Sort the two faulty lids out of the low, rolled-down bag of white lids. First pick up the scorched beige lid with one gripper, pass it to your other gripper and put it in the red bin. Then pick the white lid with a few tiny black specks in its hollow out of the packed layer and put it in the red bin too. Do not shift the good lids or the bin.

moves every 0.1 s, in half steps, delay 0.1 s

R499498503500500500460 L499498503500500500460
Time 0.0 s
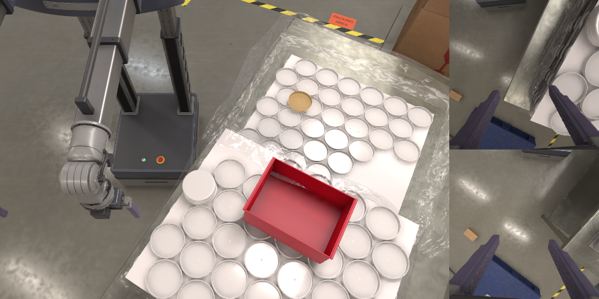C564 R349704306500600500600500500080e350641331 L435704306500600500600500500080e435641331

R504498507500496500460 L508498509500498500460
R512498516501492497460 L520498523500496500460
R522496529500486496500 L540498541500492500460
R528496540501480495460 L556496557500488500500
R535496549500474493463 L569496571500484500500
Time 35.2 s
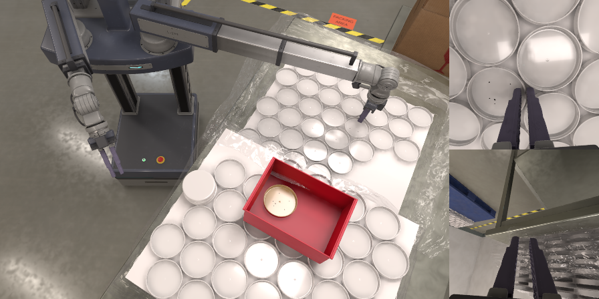C564 R411756354530566431591500541016e382714420 L634777422499600500551500586008e610714430

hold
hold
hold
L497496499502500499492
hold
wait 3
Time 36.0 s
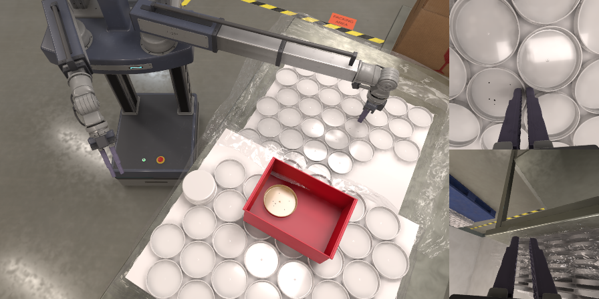C564 R411756354530566431591500541016e382714420 L634777422500600501551500586007e610714430

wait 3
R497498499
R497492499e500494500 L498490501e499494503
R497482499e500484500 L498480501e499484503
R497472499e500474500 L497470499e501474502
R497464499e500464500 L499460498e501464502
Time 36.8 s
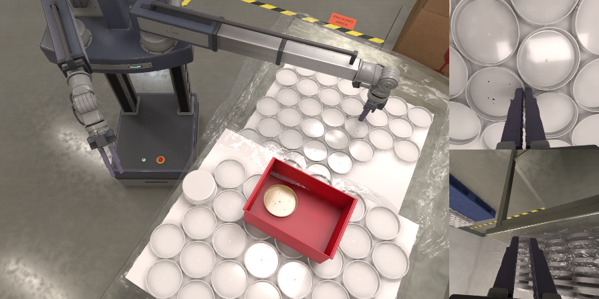C564 R411754354530566431591500541016e382713420 L634775422500600501551500586003e610713430

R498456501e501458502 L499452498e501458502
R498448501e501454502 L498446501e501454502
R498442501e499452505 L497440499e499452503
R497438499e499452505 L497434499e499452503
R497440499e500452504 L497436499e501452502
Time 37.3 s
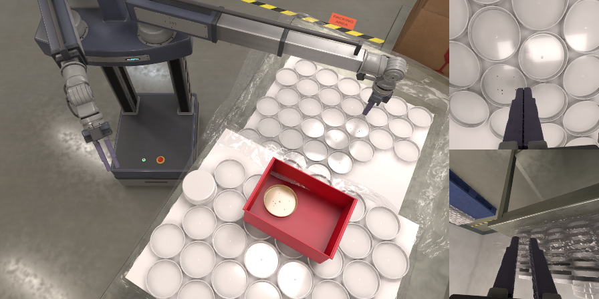C564 R411743354531566431591500541016e382702420 L634765422500600501551500586000e610702430

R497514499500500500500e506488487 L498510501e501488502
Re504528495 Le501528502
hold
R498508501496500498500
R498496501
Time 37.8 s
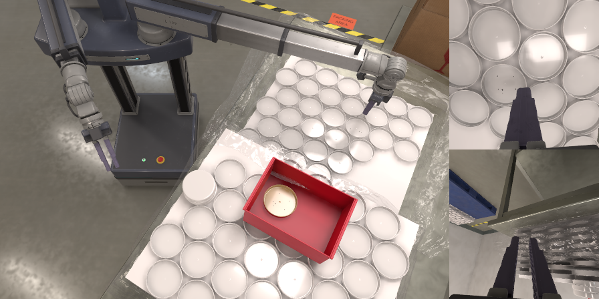C564 R411743354531566431591500541016e381702420 L634765422500600501551500586000e610702430

L494492494500500500510
L487496482500502500509
L478496466
L466498450500502500500
L460496440500504500500
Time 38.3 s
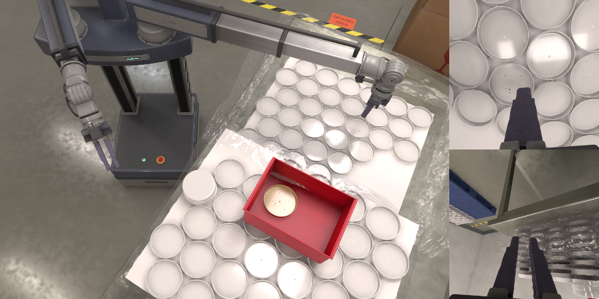C564 R411743354531565431591500540016e381701420 L631764417500600501551500586002e608701427

L459496438
L465498448500504500500
L474498464
L484498480
L491498489
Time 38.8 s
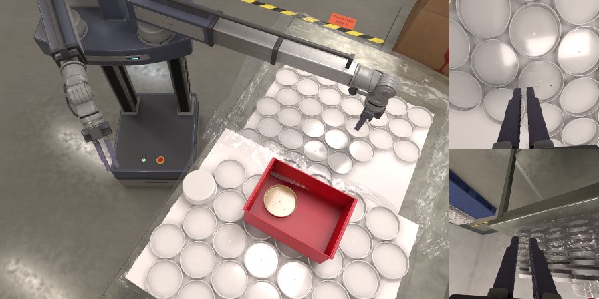C564 R411743354531566431591500541016e382701420 L623764405500600501554500584008e601701415

hold
hold
hold
R497502499 L498500501
R497514499e500516500 L498512501e501516502
R498528501e500530500 L498526501e500530500
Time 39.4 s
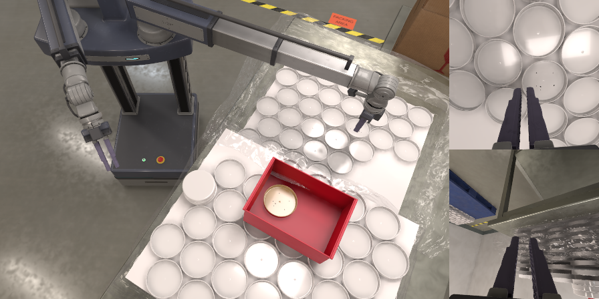C564 R411743354531566431591500541016e381702420 L623765404499600501554500584008e600702414

R498538501e501540502 L498536501e500540500
R498534501e501536502 L500532500e500536500
R497520499e500522500 L500518500e500522500
L497502499
hold
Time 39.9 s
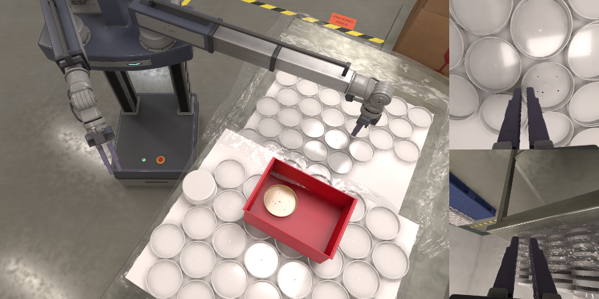C564 R411750354531565431591500541016e381709420 L623772404499600501554500584008e600709414

hold
hold
L499496498500502500500
L499496498500506500500
L498496497
L498496497500504500500
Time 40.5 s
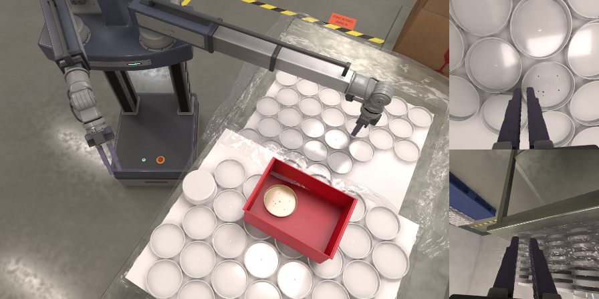C564 R411750354531566431591500541016e381709420 L623772404499600501556500583008e600709414

hold
hold
L498496501
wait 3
R498500501 L498498501
R498502501 L498500501
R498504501 L497502499
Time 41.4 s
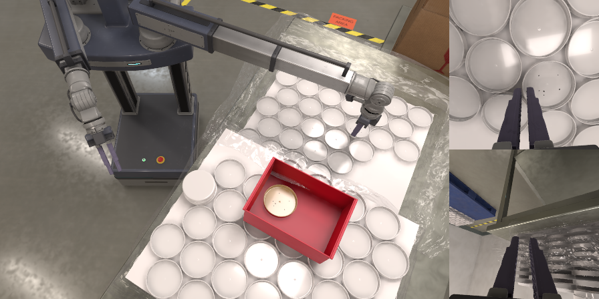C564 R411750354531566431591500541016e381709420 L623772404499600501557500582008e600709414

R499504498 L497502499
R499506498 L499504498
R497508499 L500506500
R498508501 L498506501
R498508501 L498506501
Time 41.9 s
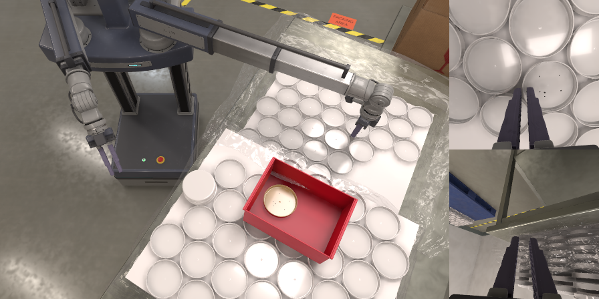C564 R411752354531566431591500541016e382711420 L623774404499600501557500582008e600711414

R498508501 L497506499
R497508499 L497506499
R497508499 L497506499
R497506499 L498504501
R498504501 L500502500
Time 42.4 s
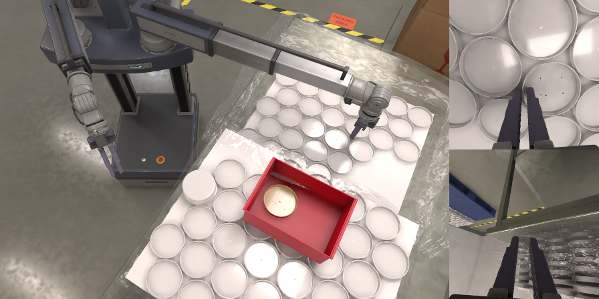C564 R411755354531565431591500541016e381713420 L623776404499600501557500582008e600713414

R498502501 L498500501
L497500499
R497500499
hold
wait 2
L498496501499502498492
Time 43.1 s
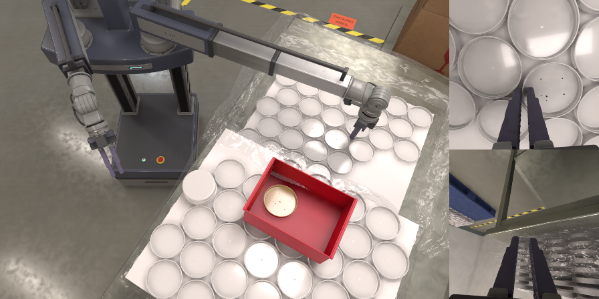C564 R411755354531565431591500541016e381714420 L623777403499600501557500582008e600714414

hold
L498496501500500500500
hold
hold
hold
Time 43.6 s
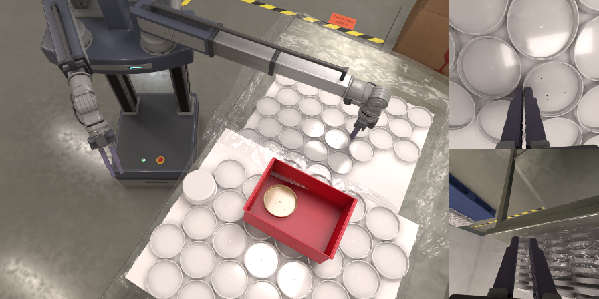C564 R411755354531565431591500541016e381714420 L623777404499600500557500582003e600714414

hold
R498492501e500494500 L499490498e500494500
R498484501e500486500 L499482498e500486500
R498474501e502476499 L498472501e500476500
R497466499e502468499 L498464501e500468500
R497458499e500460500 L498454501e500460500
R497450499e500454500 L497448499e500454500
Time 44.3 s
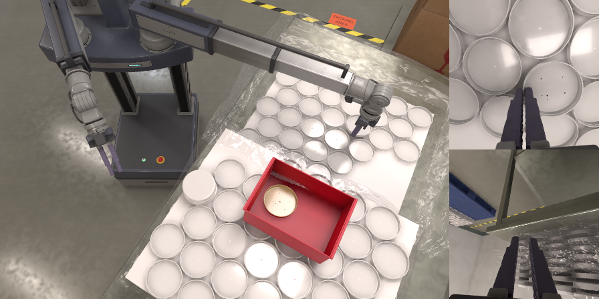C564 R411751354531565431591500541016e381710420 L623773404499600500557500582003e600710414

R498442501e500452504 L497440499e500452500
R498438501e499452505 L497436499e500452500
R498440501e500452504 L498436501e500452500
R499442498e501452502 L498436501e500452500
R499442498e500452500 L498434501e500452500
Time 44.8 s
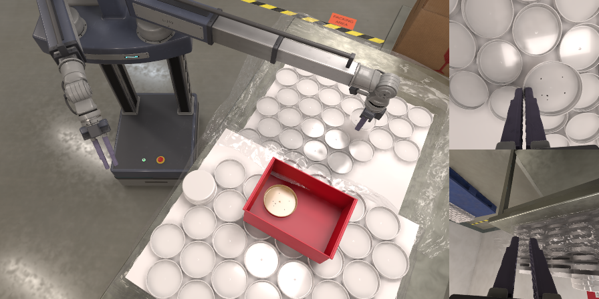C564 R411738354531564430591500541016e381698421 L623761404499600500557500582003e600698414

R497444499e500452500 L500436500e500452500
R497446499e500454500 L499436498e500454500
R497446499e500452500 L497436499e500452500
R497444499e501452502 L497436499e499452498
R498444501e499452503 L498436501e500452500
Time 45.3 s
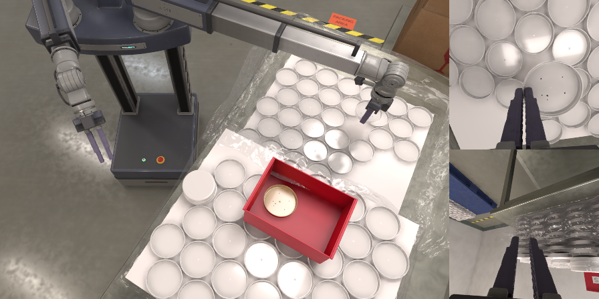C564 R411726354531564430591500541016e381685421 L623748403499600500557500582003e600685414

R498444501e501452502 L498436501e500452500
R498444501e501452502 L498436501e500452500
R497444499e500452500 L497436499e500452500
R497444499e500452500 L497436499e500452500
R497446499e500452500 L497436499e500452500
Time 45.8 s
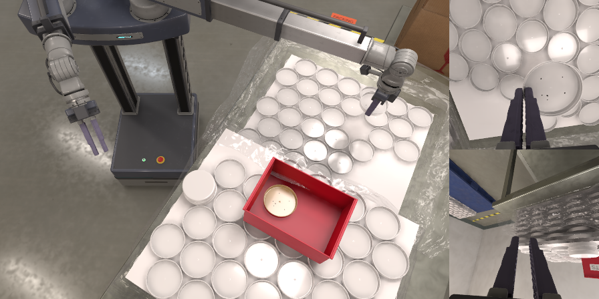C564 R411713354531564430591500541016e381673421 L623736404499600501557500582003e600673414

R497444499e501452502 L498434501e500452500
R497444499e501452502 L498436501e500452500
R498444501e501452502 L498434501e500452500
R498444501e501452502 L497434499e500452500
R498446501e501452502 L497436499e500452500
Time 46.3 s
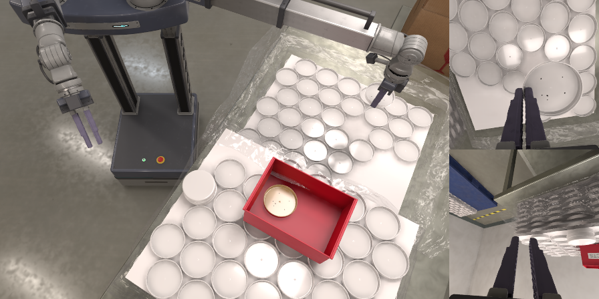C564 R411701354531564430591500540016e381660421 L623723404499600501557500582003e600660414

R497446499e500452500 L497436499e500452500
R497444499e500452500 L497436499e500452500
R497444499e501452502 L498436501e500452500
R497446499e500452500 L498438501e500452500
R497454499e502452496 L498446501e500452500
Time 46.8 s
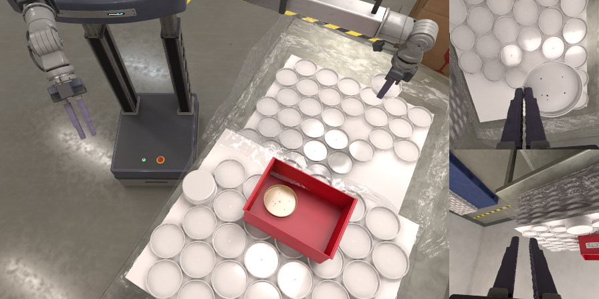C564 R411688354531564430591500541016e381648421 L623711404499600500557500582003e600648414

R497464499e502460496 L497456499e500460500
R498474501e502472499 L497470499e500472500
R498486501e501488502 L497484499e500488500
hold
hold
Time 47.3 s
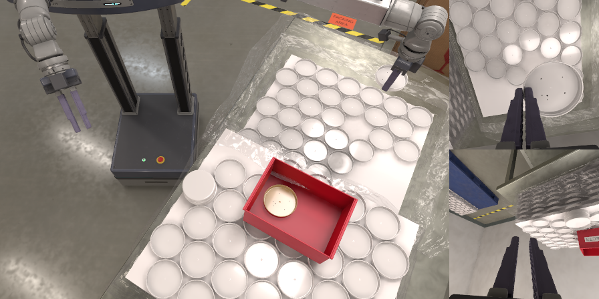C564 R411680354531565431591500541016e382639420 L623702404499600500557500582003e600639414

L493496492504502495500
R496498500 L487496485508504491500
L478494474515506487500
L472490468519506485500
L467486459521508481500
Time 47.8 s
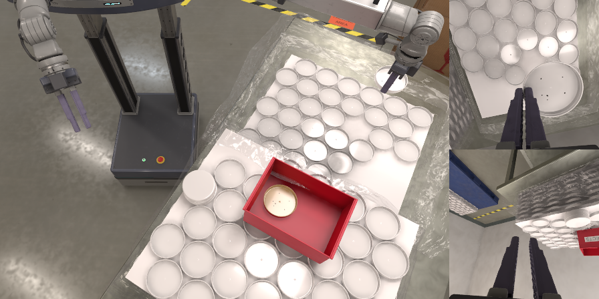C564 R411680354531565431591500541016e381639420 L621702402503600504558495581003e595639409

L462484455523510480500
L458480448525512479500
L455478445523512480500
L452476440522514483500
L449476435521514485500
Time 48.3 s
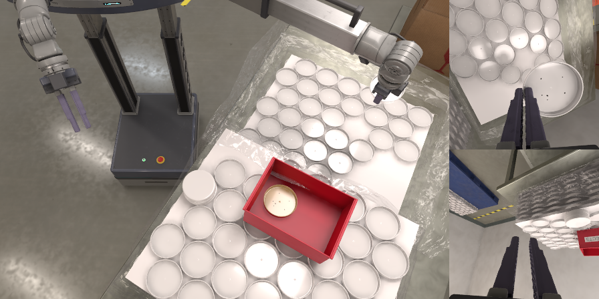C564 R411680354531566431591500541016e381639420 L612698389522594524562467571003e577639388

L442480427516516488500
L435484420511516491500
L433488416509518495500
L431490413505518497500
L430494411503520498500
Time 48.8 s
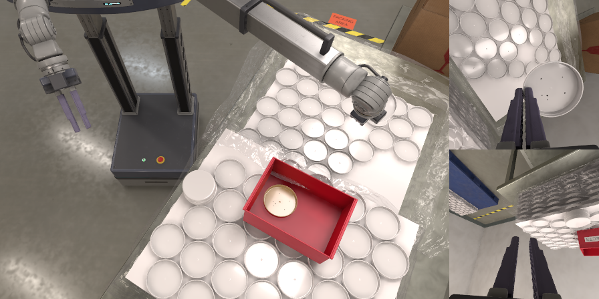C564 R411680354531566431591500540016e382639420 L598694370535588532567453557003e558639367

L428496412502520499500
L428496412503520501500
L430498411501520502500
L430498411500520500500
L430498411500520500500
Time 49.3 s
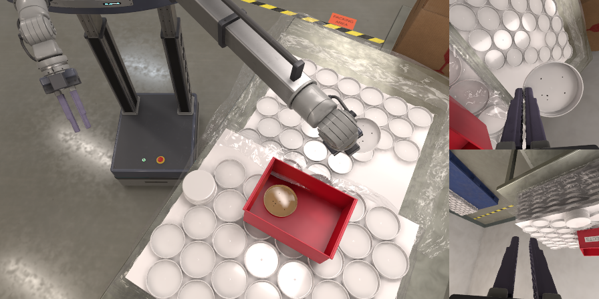C564 R411680354531566431591500540016e382639420 L581694347540587528576451543003e540639350

L428498412498520501500
L430500411498520501500
L429500409497520502500
L430502411495520503500
L436512421491518512500
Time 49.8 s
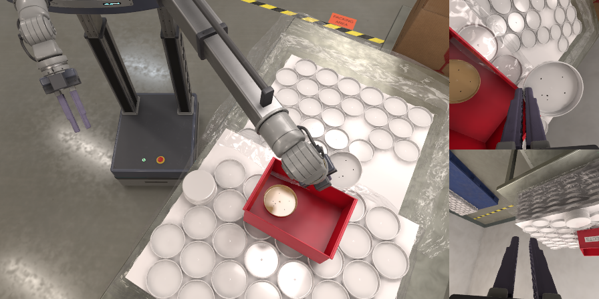C564 R411680354531566431591500540016e382639420 L564694324544588520583452530003e524639334

L447520436490516522500
L461524453489512529500
L472524468491508536500
L482522481490504538500
L487516485492504537500
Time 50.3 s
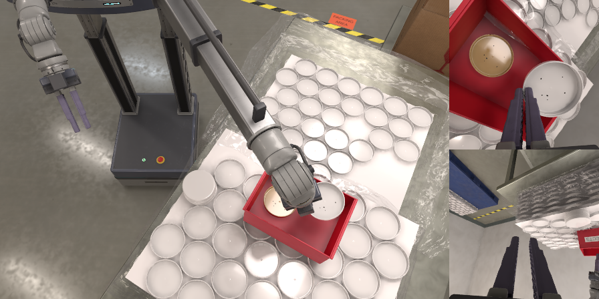C564 R411680354531566431591500541016e381639420 L552699309528596508593471522003e522639326

L490508490491502533500
L492504493493502527500
L495500499495500519500
L496498500497500511500
L496498500499500505500
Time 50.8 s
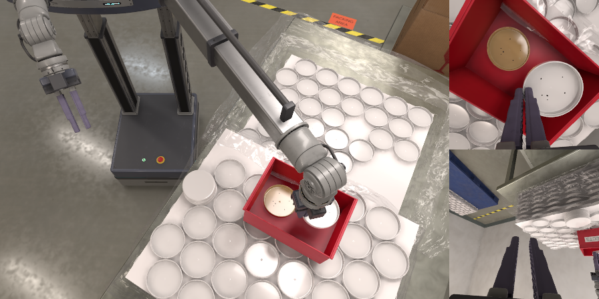C564 R411680354531566431591500541016e381639420 L550702306502600500598498521003e535639327

hold
hold
R498500501
R498508501e500510500 L498506501e500510500
R498522501e500526500 L498522501e500526500
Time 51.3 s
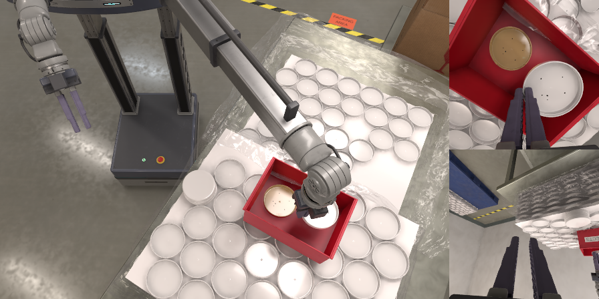C564 R411680354531566431591500541016e382639420 L550702306500600500598500521003e536639327

R498540501e500540500 L498540501e500540500
R498554501e502548496 L498552501e500548500
R498560501e503548494 L498560501e500548500
R498556501e502548496 L498558501e500548500
R497552502e499548498 L498556501e500548500
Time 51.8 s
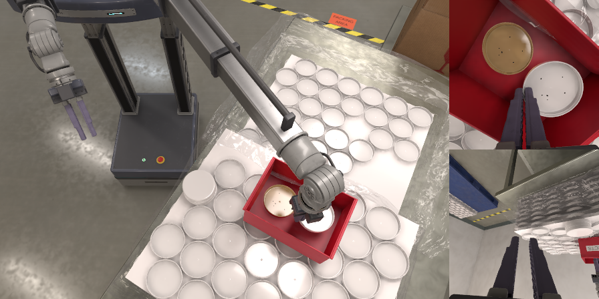C564 R411690354530567432591500541016e382648420 L550711306500600500598500521003e536648327

R497546502e499548503 L497552502e500548500
R497534502e497544506 L497540502e500544500
R498518501e498526504 L498522501e500526500
hold
hold
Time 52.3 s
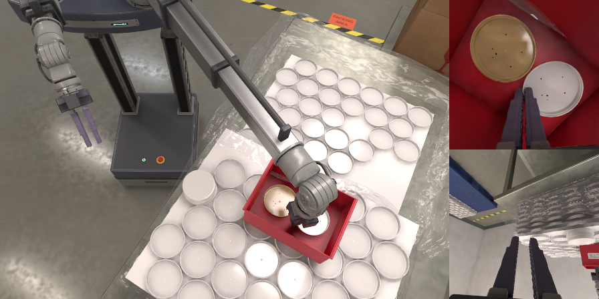C564 R411701354531565431591500541016e381659420 L550722305500600500598500521003e536659327

hold
hold
L498498501500500500513
hold
hold
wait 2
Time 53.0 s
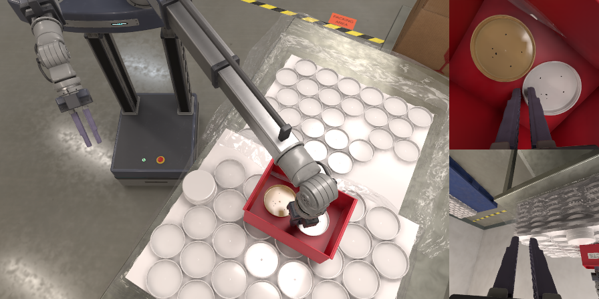C564 R411700354531566431591500541016e382659420 L550722306500600500598500521015e537659327

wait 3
R498494501 L497492502
R498482501e500484500 L497480502e498484501
R498464501e500468500 L498464501e498468501
R497448502e498456504 L498448501e500456500
R497438502e497452506 L498436501e500452500
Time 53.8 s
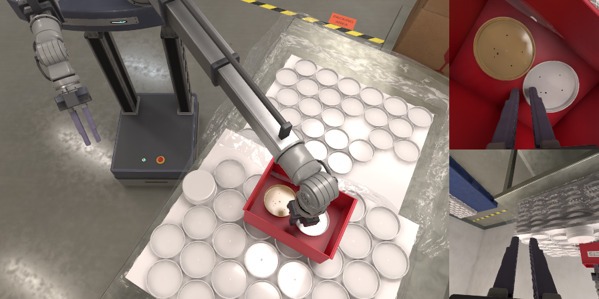C564 R411697354531566431591500541016e382656420 L550719306500600500598500521016e536656327

R497436502e497452506 L498434501e500452500
R498442501e499452503 L498438501e500452500
R498446501e500452500 L498438501e498452501
R498454501e502452496 L498446501e498452501
R498468501e501466495 L498462501e498466501
